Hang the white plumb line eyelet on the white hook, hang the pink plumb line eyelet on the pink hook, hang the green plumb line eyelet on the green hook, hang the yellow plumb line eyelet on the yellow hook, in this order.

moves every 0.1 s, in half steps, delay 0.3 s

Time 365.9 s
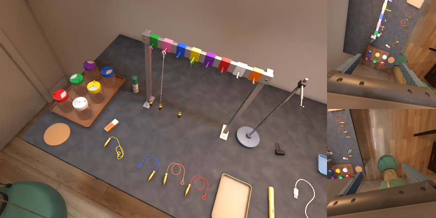C557 R425539223500600500472500404110e374502109 L479533360500600500472500404110e367506414

R496498499 L496496499
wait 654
L497506492501500498500
L499516487501498496500
L504526480504494491500
L506534474507488483500
L506536474511482477500
L503532475513480473500
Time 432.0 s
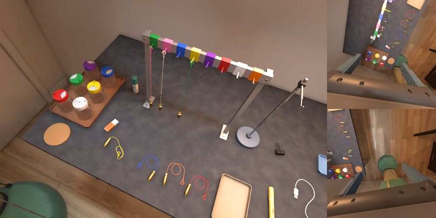C557 R425539223500600500472500404110e374502109 L479537358503600501474502404110e367507415

L502528479512480470500
L504530480512480468500
L507530483514478469500
L507530481514478469500
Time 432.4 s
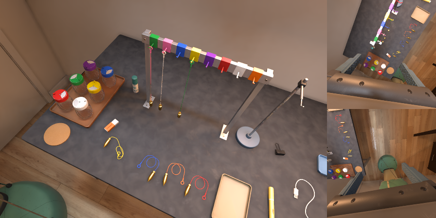C557 R425539223500600500472500404110e374502109 L481545353520597512489514402110e364507416

L507530481514478469500
L507528483512478470495
L506528485512480470500
L507530488514480469486
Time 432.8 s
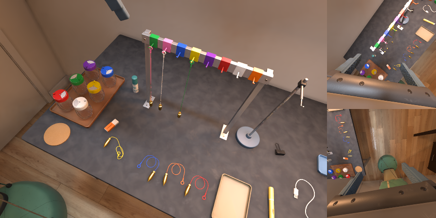C557 R425539223500600500472500404110e374502109 L483552350538589526509525404110e363503414

L507530488514478469500
L507528488512478470486
L509528488514478469500
L510528491514480469485
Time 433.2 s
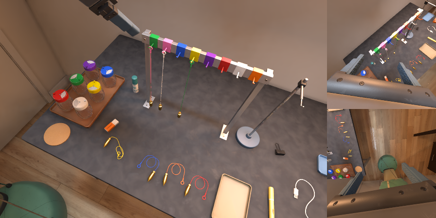C557 R425539224500600500472500404110e374502109 L486559347551576542530530409096e365497409

L509528493514480471500
L509530495514478471485
L510528495514478469500
L510528495512480468488
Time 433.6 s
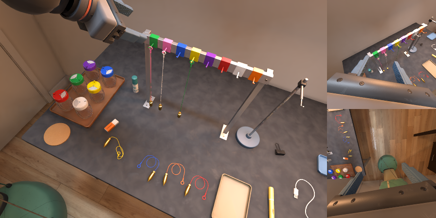C557 R425539223500600500472500404110e374502109 L488566346558559557550530419067e373490400

L510530495514480469500e585508447
L510530495514478469490e596536464
L512528498514478471500e594538462
L513530501514478469496
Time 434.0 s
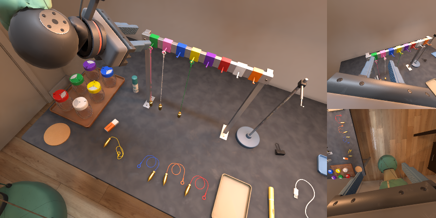C557 R425539223500600500472500404110e374502109 L491573345558539571568524431040e387488390

L513528501514478469500
L512528498514478469500
L511526500513480473500
L512528503512482475500
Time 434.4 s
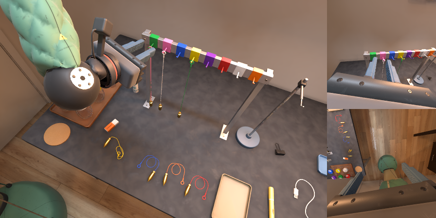C557 R426539224500600500472500404110e374502109 L495580345552519583582514445026e404493381

L514530503508486480500
L514532503506490485500
L509524504504494491500
L506514502
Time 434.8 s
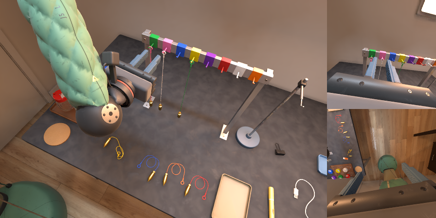C557 R425539223500600500472500404110e374501110 L498586345543503590590503457026e417499372

L503504499
hold
hold
hold
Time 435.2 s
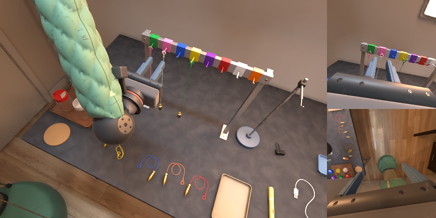C557 R425539224500600500472500404110e374501109 L500591346541500591591500459026e421503369

hold
hold
L494494500
hold
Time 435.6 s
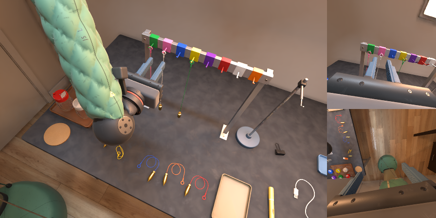C557 R425539223500600500472500404110e374501109 L500591346541500591591500459026e421503369

hold
L496494499
hold
hold
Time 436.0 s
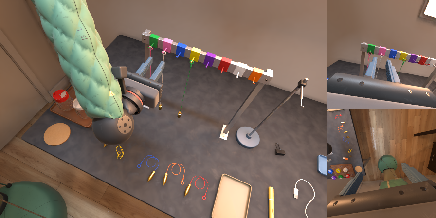C557 R425539224500600500472500404110e374501110 L500591346541500591591500459026e421503370

hold
hold
hold
hold
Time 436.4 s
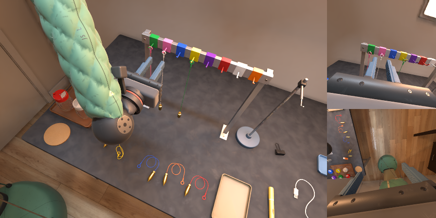C557 R425539223500600500472500404110e374502110 L500590346541500591591500459026e421503370

hold
hold
hold
hold
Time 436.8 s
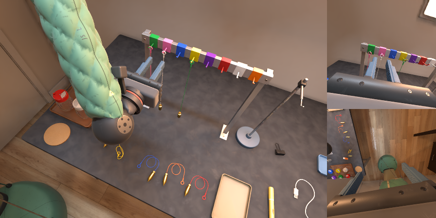C557 R425539223500600500472500404110e374502110 L500590346541500591591500459026e421503370

hold
hold
hold
hold
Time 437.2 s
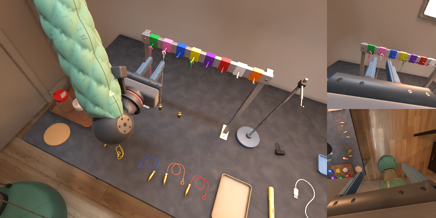C557 R425539223500600500472500404110e374501110 L500590346541500591591500459026e421503370

hold
hold
hold
hold
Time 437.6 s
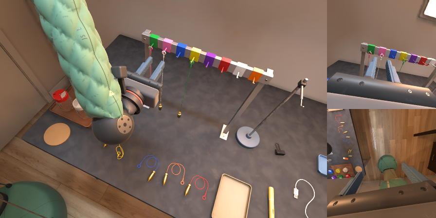C557 R425539223500600500472500404110e374501110 L500590346541500591591500459026e421503370

hold
hold
hold
hold
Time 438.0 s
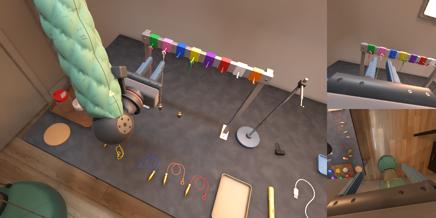C557 R425539223500600500472500404110e374502110 L500590346541500591591500459026e421503370

hold
hold
hold
hold
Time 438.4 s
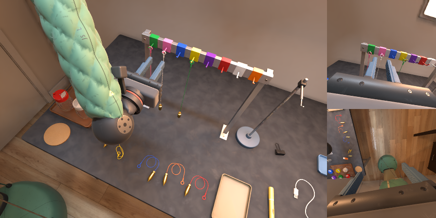C557 R425539223500600500472500404110e374502110 L500590346541500591591500459026e421503370

hold
hold
hold
hold
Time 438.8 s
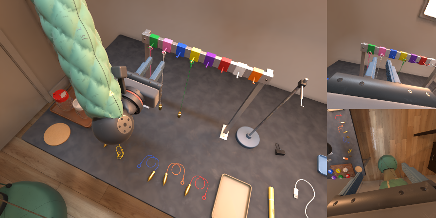C557 R425539223500600500472500404110e374502110 L500590346541500591591500459026e421503370

hold
hold
hold
hold
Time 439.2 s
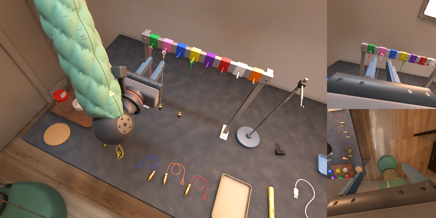C557 R425539223500600500472500404110e374502110 L500590346541500591591500459026e421503370

hold
hold
hold
hold
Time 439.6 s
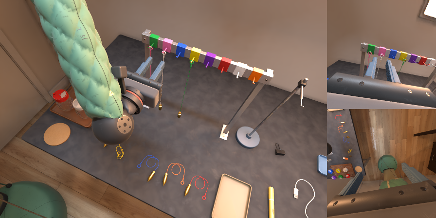C557 R425539223500600500472500404110e374502110 L500590346541500591591500459026e421503370

hold
hold
hold
hold
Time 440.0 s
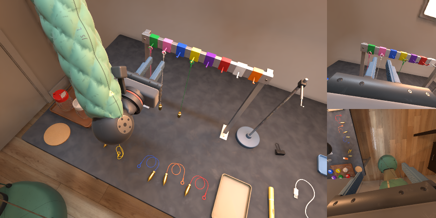C557 R425539223500600500472500404110e374502110 L500590346541500591591500459026e421503370

hold
hold
hold
hold
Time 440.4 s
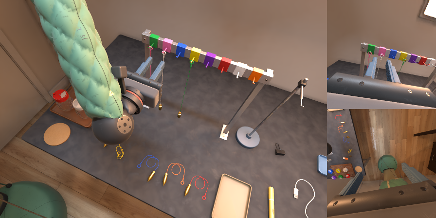C557 R425539223500600500472500404110e374502110 L500590346541500591591500459026e421503370

hold
hold
hold
hold
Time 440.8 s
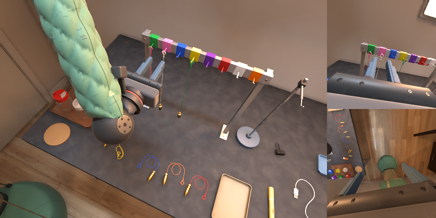C557 R425539223500600500472500404110e374502110 L500590346541500591591500459026e421503370

hold
hold
hold
hold
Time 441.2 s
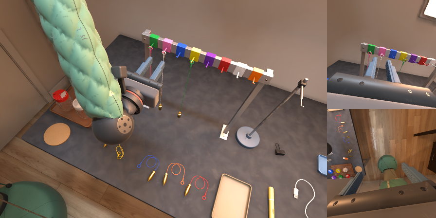C557 R425539223500600500472500404110e374502110 L500590346541500591591500459026e421503370

hold
L498496499
L502496507e512504485
L506498517
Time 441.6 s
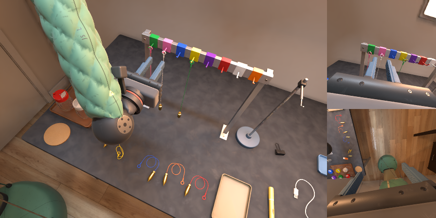C557 R425539223500600500472500404110e374502110 L500590346541500591591500459026e421503370

L512498530503498499500
L515498538
L515498538
L511496532
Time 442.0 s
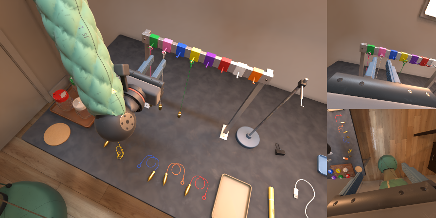C557 R425539223500600500472500404110e374501110 L502591350540500592592500460026e421502370

L507496520
L503496510
L499496504
hold
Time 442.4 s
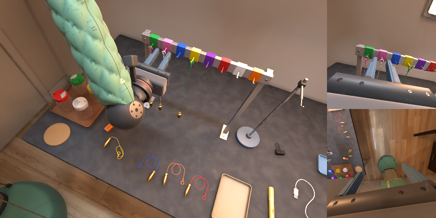C557 R425539224500600500472500404110e374501109 L505591357540499592592500460026e419503374

hold
L498496499500500500494
hold
hold
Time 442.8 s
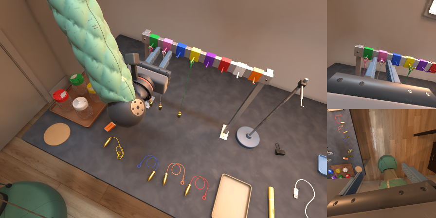C557 R425539223500600500472500404110e374501109 L505591357540499592592500460026e419504374

hold
L496496499500500500480
hold
hold
